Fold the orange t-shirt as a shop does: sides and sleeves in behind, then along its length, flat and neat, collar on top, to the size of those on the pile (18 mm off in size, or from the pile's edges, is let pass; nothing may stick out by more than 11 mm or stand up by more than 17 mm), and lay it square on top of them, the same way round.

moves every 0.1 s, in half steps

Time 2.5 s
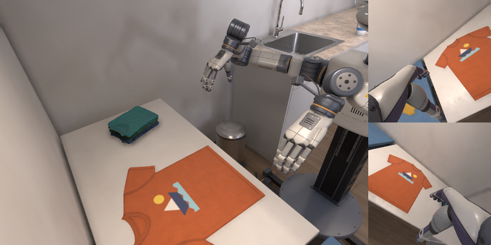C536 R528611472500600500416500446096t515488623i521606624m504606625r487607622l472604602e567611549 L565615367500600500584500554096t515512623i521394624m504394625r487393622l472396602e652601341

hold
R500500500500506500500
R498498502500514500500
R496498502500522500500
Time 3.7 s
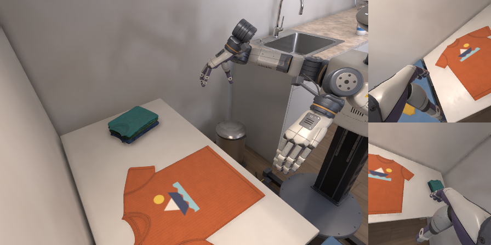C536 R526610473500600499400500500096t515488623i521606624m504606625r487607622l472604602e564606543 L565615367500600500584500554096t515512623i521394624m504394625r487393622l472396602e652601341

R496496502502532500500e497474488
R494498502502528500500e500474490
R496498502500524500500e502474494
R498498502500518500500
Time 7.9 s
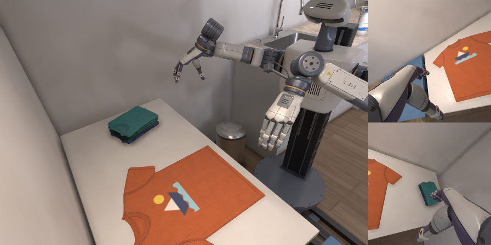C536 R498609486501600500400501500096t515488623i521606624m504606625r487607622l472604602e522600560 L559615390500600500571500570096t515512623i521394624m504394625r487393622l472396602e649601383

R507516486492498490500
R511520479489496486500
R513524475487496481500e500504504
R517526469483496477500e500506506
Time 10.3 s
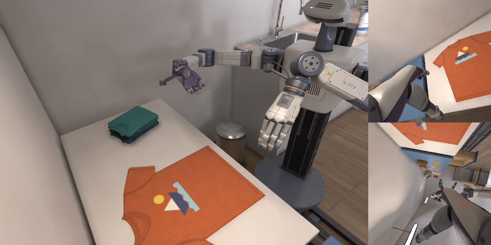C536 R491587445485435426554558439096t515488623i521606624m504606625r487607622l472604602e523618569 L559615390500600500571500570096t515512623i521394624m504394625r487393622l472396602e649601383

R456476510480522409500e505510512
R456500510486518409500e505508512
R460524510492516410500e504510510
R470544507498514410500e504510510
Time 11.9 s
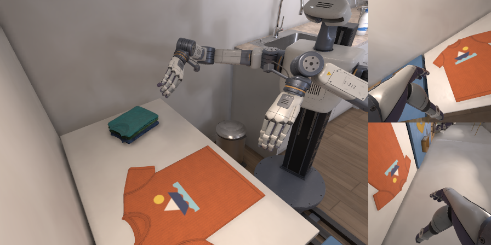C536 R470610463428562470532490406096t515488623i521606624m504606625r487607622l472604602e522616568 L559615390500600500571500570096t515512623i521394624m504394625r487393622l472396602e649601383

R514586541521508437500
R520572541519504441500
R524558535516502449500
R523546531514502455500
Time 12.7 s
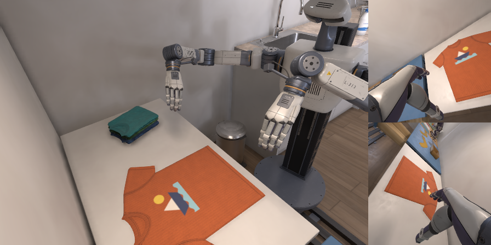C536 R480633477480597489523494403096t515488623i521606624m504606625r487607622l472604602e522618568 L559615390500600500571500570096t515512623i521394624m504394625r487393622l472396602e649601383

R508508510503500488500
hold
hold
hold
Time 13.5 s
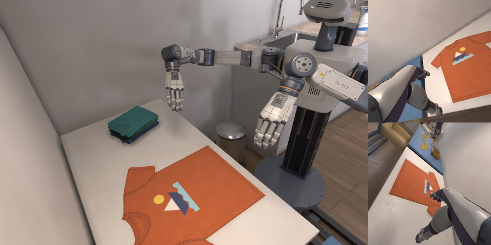C536 R481634478485598491522494403096t515488623i521606624m504606625r487607622l472604602e522618567 L556618395500600500572500570091t515504625i521399626m504397625r488398622l472398604e646602384

L472522543500504500500t500499500i500501500m500501500
L470524547500504500500t500488501i500504501m500504500r500504500l500503502
L468530550500504500500t500507498i500494498m500503500
L464534554500504500500t500504498i500495498m500505500r500505500l500504502
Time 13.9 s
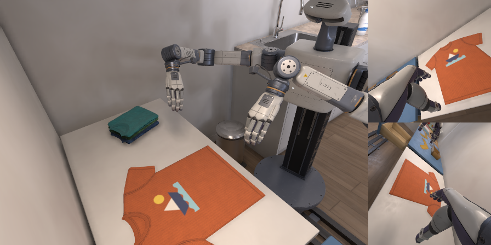C536 R481634478485598491522494403096t515488623i521606624m504606625r487607622l472604602e522618567 L550623405500600500574500567079t515498626i521405627m504402625r488402622l472403606e640604388

L463538558500504500500t500506498i500495498m500504500
L463540558500504500500t500499499i500502498m500505500r500504500l500502501
L463544558500506500500t500491501i500497499m500503500r500502500e463512526
L461546560500506500500t500478501i500505501m500506500r500502500
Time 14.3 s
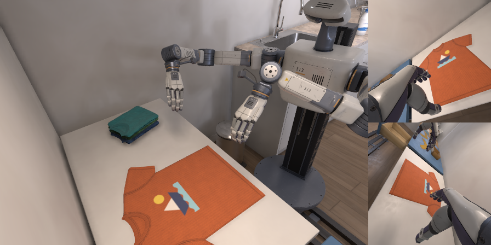C536 R481634478485598491522494403096t515488623i521606624m504606625r487607622l472604602e522618567 L542632417500600500576500565075t515496625i521404626m504407625r488406622l472405607e631607393

L461548560500506502500t500498500i500500499m500503500r500503500l500503501
L461552560500506500500t500502499i500507499m500504500r500505500l500504502
L463558556500506500500
L465562556t500500499i500506499m500504500r500505500l501504501
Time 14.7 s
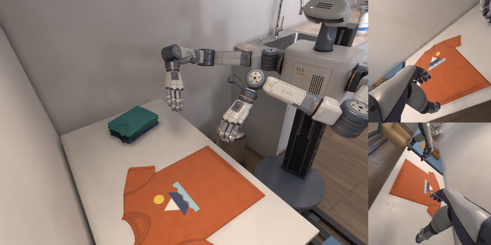C536 R481634478485598491522494403096t515488623i521606624m504606625r487607622l472604602e522618567 L534643429501600500579500562067t515494624i521411626m504411625r488411622l472410609e623612399

L466562552500504502500t500489500i500501500m500504500
L470564547500506502500t500496500i500502500m500504500r500504500l500502500
L474566543500506500500t500496500i500502500m500502500r500503500l499500499e479522525
L476568539500506500500t501487498i500510499m500505499r500505500l499501499e481504523
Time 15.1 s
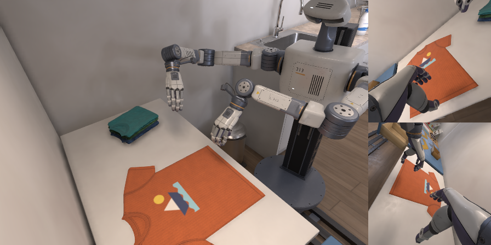C536 R481634478485598491522494403096t515488623i521606624m504606625r487607622l472604602e522618567 L527657439500600500581500559057t515487624i521414626m504416625r488415621l473417611e617618406

L477566531t499500500i500504500m500503500l499498499e485508521
L481566527500504500500t500501500i500504500m500505500r500505500l499497498e485522521
L487564523502504500500i500502500r500503500l499500499e489528517
L489562517500504500500t500499500i500505500m500504500r500504500l499497498e495532512
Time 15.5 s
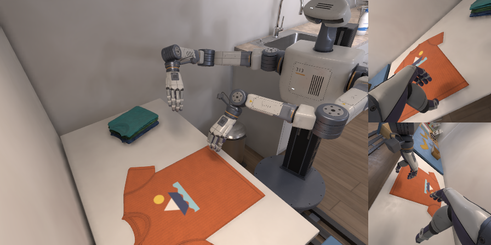C536 R481634478485598491522494403096t515488623i521606624m504606625r487607622l472604602e522618567 L524670444500600500583500556050t515485624i521420625m504421625r488420622l473420611e614621410

L490554510500504502500t500490500m500501500l499502498
L494552510500504500500t500496500i500504500m500504500r500504500l499494498
L496544506t500493499i500505499l499504498
L498536504500502500500t501482496i500512498m500508499
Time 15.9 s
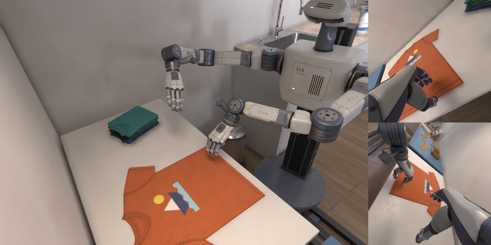C536 R481634478485598491522494403096t515488623i521606624m504606625r487607622l472604602e522618567 L522680446500600500584500554037t515478624i521427625m504425625r488424622l472420610e613627412

L498522500t500496500i500503500m500501500
L500508500t500506501i500497501
hold
hold
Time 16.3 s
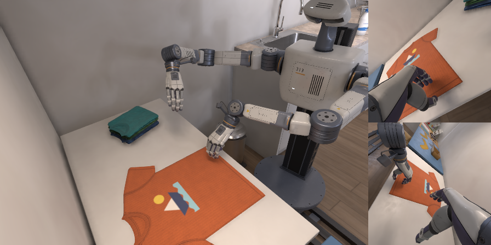C536 R481634478485598491522494403096t515488623i521606624m504606625r487607622l472604602e522618567 L522682446500600500584500554038t515479624i521426626m504426625r488425622l472423609e613629412

hold
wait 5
L500502500500500502500
L500506500498500504500
L500512500496500504500
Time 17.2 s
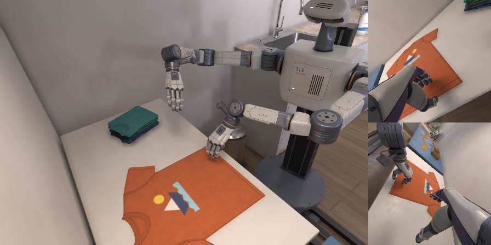C536 R481634478485598491522494403096t515488623i521606624m504606625r487607622l472604602e522618567 L522682446499600500584501554039t515480624i521426626m504426625r488425622l472423609e613629412

L502514502496500504500
L502512502496500506500
L500510502496500506500
L500510500e504516500
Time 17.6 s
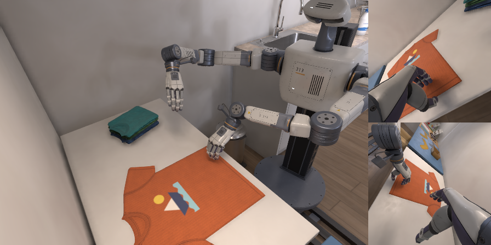C536 R481634478485598491522494403096t515488623i521606624m504606625r487607622l472604602e522618567 L522685446495600497584506554039t515480624i521426626m504426625r488425622l472423609e614631412

L500510500500500502500e504524502
L500510498e504524502
L500508500
L500508500
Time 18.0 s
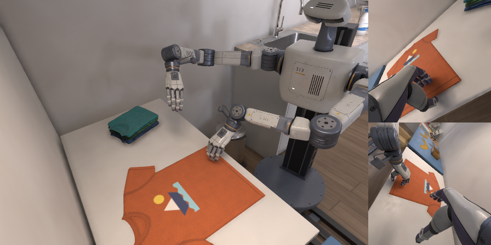C536 R481634478485598491522494403096t515488623i521606624m504606625r487607622l472604602e522618567 L522687446494600497584507554039t515480624i521426626m504426625r488425622l472423609e614635412

L500506500
L500508500
L500508500
L500508500
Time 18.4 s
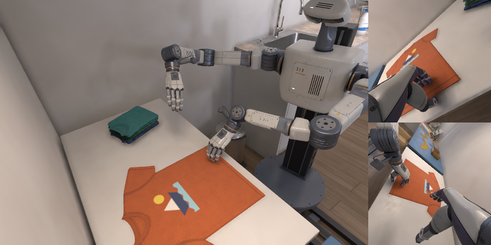C536 R481634478485598491522494403096t515488623i521606624m504606625r487607622l472604602e522618567 L522688446494600497584507554039t515480624i521426626m504426625r488425622l472423609e614636412

L500500500
hold
Lt500501501
Lt500501500
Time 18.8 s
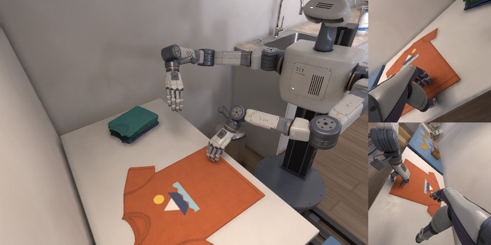C536 R481634478485598491522494403096t515488623i521606624m504606625r487607622l472604602e522618567 L522688446494600497584507554039t515480624i521426626m504426625r488425622l472423609e614636412

hold
Lt500501500
L500502500498500500500
L500504500498500502500
L500506500498500504500
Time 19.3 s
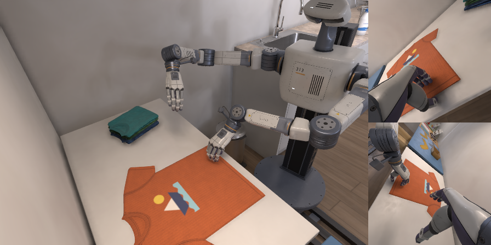C536 R481634478485598491522494403096t515488623i521606624m504606625r487607622l472604602e522618567 L522688446493600496584508554040t515481624i521426626m504426625r488425622l472423609e614636412

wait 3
L500508500
hold
Lt500498500i500502500r500503500l500502500
Lt501490499i500506499m500502500
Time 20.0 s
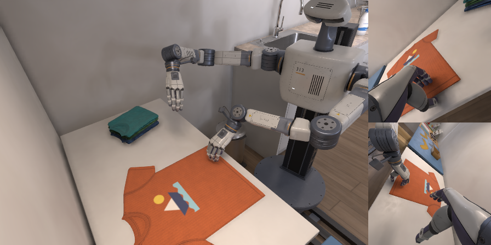C536 R481634478485598491522494403096t515488623i521606624m504606625r487607622l472604602e522618567 L522688446493600496584509554040t515481624i521426626m504426625r488425622l472424609e615636412

Lt502480496i500511498m500505499
Lt502473493i500513497m500507499
Lt501483495m500506499r500507500l500507500
Lt500495499i500505499m500505499r500509500l500509500
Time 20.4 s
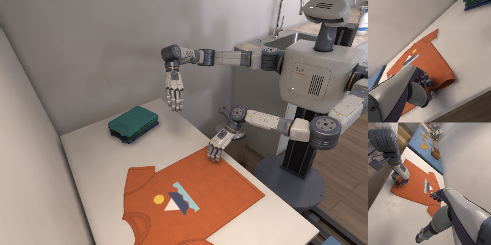C536 R481634478485598491522494403096t515488623i521606624m504606625r487607622l472604602e522618567 L522689446493600496584509554007t517457619i521439623m504431624r488429622l472427609e615636412

L500502500t499505503i500500501m500503500r500508500l501509500
L500504500t499508504i500498502r500505500
L500506500t499508503i500497502m500501501r500503500l500503500
Lm500501501r500503500l500503500
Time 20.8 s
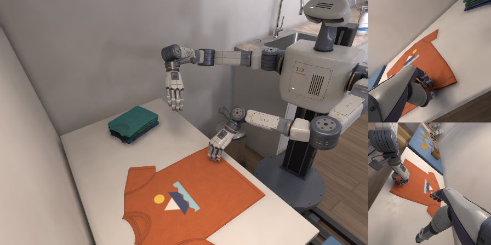C536 R481634478485598491522494403096t515488623i521606624m504606625r487607622l472604602e522618567 L522689446492600495584509554010t516462622i520440624m504434624r488438622l473436609e615636412

L500508500t500506502m500502501r500503500l500503500
hold
Lt500506502m500501500
L500508500500500498500t499507502i500497501m500499500r500497500l500497500
Lt499510502i501494501m500498500r500493500l500493500
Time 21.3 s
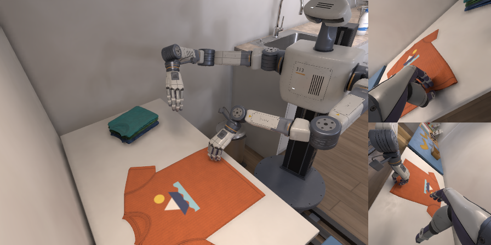C536 R481634478485598491522494403096t515488623i521606624m504606625r487607622l472604602e522618567 L522689446492600495584509554012t516464622i520438625m504434625r488439622l473437609e615636412

Lt499511502i501493501m500497500r500491500l500492500
L502508502t499512502l500494500
Lt499513502i500495500
Lt499514502
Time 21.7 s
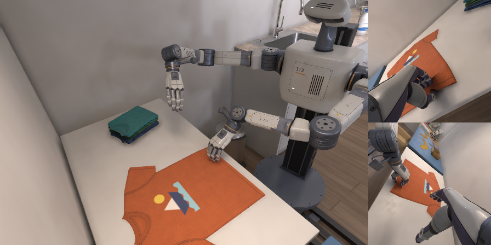C536 R481634478485598491522494403096t515488623i521606624m504606625r487607622l472604602e522618567 L522688446492600495584509554021t515468623i521432625m504432625r488431622l473430609e615636412

L502508500t500514502
Lt500506502i500501500r500505500l500505500
Lt501493499i500506499m500502499
Lt502479494i499513497m500506498
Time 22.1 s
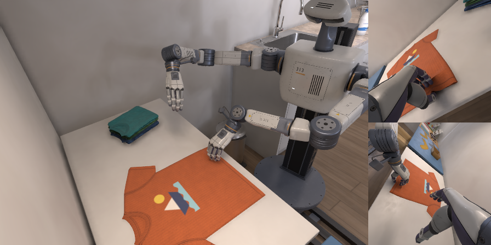C536 R481634478485598491522494403096t515488623i521606624m504606625r487607622l472604602e522618567 L522688446493600496584509554019t515468623i521434625m504433625r488435622l472434610e615636412

Lt504467486i499519494m500510497
Lt503477490i499512496m500507498r500502500l500501500
Lt500494498i500506499m500503500r500503500l500503500
Lt500501501i500502500m500500501r500504500
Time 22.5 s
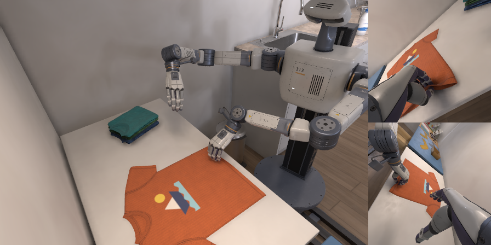C536 R481634478485598491522494403096t515488623i521606624m504606625r487607622l472604602e522618567 L522689446492600495584509554000t517454619i520440624m504439623r488438622l472436610e615636412

L500506500t499506503i500500501m500499502l500503500
Lt499507503r500503500l500503500
L500508500t499507503
Li501499501
L500508500t500506502i501498501m500498501r500498500l500498500
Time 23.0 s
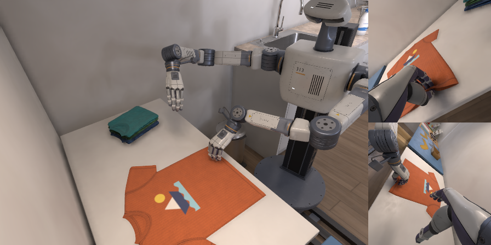C536 R481634478485598491522494403096t515488623i521606624m504606625r487607622l472604602e522618567 L522689446492600495584509554004t516460622i521441624m504439624r488441622l472440610e615636412

Lt499508502m500499501r500497500l500497500
L500508500t499509502r500496500l500496500
Lt499502502i500501501m500503501r500505500l500506500
Lt499502502r500505500l500506500
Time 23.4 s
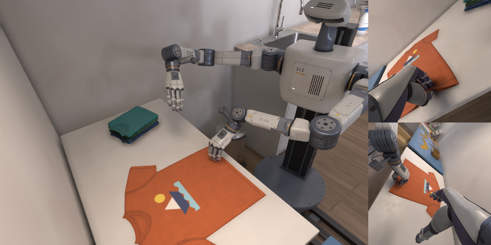C536 R481634478485598491522494403096t515488623i521606624m504606625r487607622l472604602e522618567 L522688446492600495584509554006t516461623i521441625m504440625r488441622l472440610e615636412

L502506500i500502501m500504501r500505500l500506500
Lt500499501i500504500m500505500r500505500l501506500
Li500505500m500505500r500505500l500506500
Lt500498501i500506500m500505500r500505500l500506499
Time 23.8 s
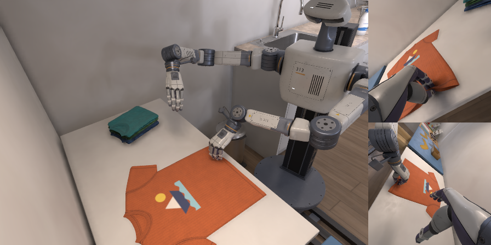C536 R481634478485598491522494403096t515488623i521606624m504606625r487607622l472604602e522618567 L522688446492600495584509554001t516460624i521444626m504444626r488447622l472447610e615636412

Lt499497501i500506500m500505500r500506500l500505499
Lt499496500i500507499m500506499r500505500
Lt499499499i500507498m500507499
L502508500t501486495i499511496m500505498
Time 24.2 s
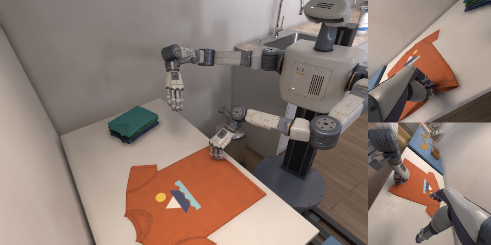C536 R481634478485598491522494403096t515488623i521606624m504606625r487607622l472604602e522618567 L522688446492600495584509554000t515461625i522446627m504448626r488453622l472451609e615636412

Lt503470486i498519492m501509495
Lt505457476i497525488m501511493
Lt506457475i498527487m501512493
hold
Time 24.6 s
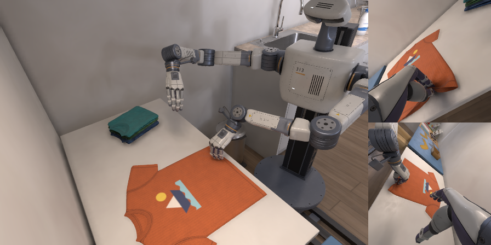C536 R481634478485598491522494403096t515488623i521606624m504606625r487607622l472604602e522618567 L522688446492600495584509554000t515458625i521446627m505448626r488453622l472451609e615636412

hold
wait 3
L500498502500500500500
L500494502
L502486504
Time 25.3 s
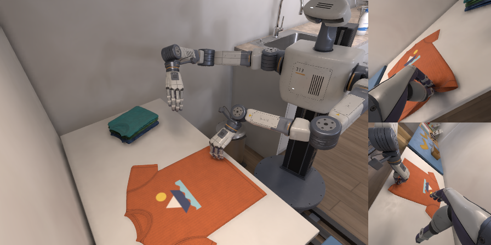C536 R481634478485598491522494403096t515488623i521606624m504606625r487607622l472604602e522618567 L522688446492600495584509554000t516458625i522446627m506448626r488453622l472451609e615636412

L504478506498500502500
L508472508
L512472509498500502500
L515474513498502502500
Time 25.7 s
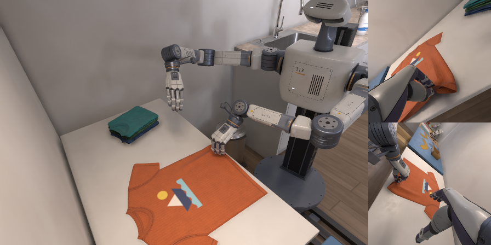C536 R481634478485598491522494403096t515488623i521606624m504606625r487607622l472604602e522618567 L524682448491599494584511554000t516458625i522446627m506448626r488453622l472451609e615634411

L517478515
L517482513500500502500
L519486513
L517490511498500502500
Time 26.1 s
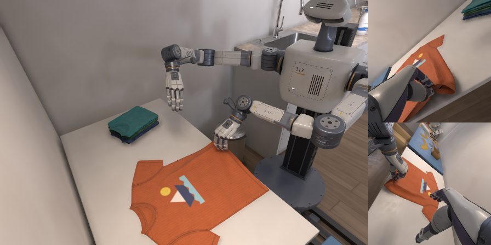C536 R481634478485598491522494403096t515488623i521606624m504606625r487607622l472604602e522618567 L528679451489599493584512553000t516458625i522446627m506448626r488453622l472451609e615633410

L512492509
L506496506
hold
hold
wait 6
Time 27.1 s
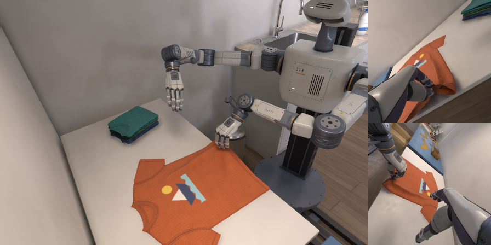C536 R481634478485598491522494403096t515488623i521606624m504606625r487607622l472604602e522618567 L529678452489599493584513553000t516458625i522446627m506448626r488453622l472451609e616633410

L506502506500500502500
L514502509498500504500e504496494
L519502511498502504500
L519502511498502504500
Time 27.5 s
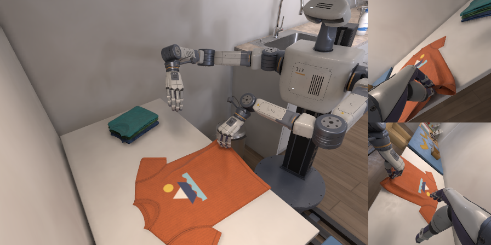C536 R481634478485598491522494403096t515488623i521606624m504606625r487607622l472604602e522618567 L532678453486599492584516552000t516458625i522446627m506448626r488453622l472451609e616632409

L523504513498502504500
L525504515498502504500
L527504517496502504500
L527504517496502504500e506520500
